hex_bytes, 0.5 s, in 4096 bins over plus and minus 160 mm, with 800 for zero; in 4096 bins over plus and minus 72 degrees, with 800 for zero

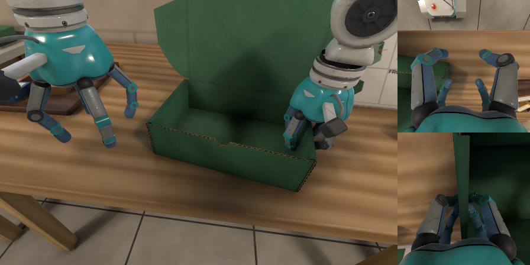R 189 255 255, 0 100 0, -42 0 91, 11, tips 0 -12 123, 12 0 123, 0 13 122, -12 0 122. L -145 175 218, -2 100 0, -80 -2 -60, 75, tips 0 45 123, 44 0 123, 0 -44 123, -44 0 123. Base. Head 7 42. Camera 1051, 0 67 74, 100 0 0

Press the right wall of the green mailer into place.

5948F58057F780289CFFF800800800800800800800800800800800800800800800800800800673800800800800800800800800800800800800800800800800800
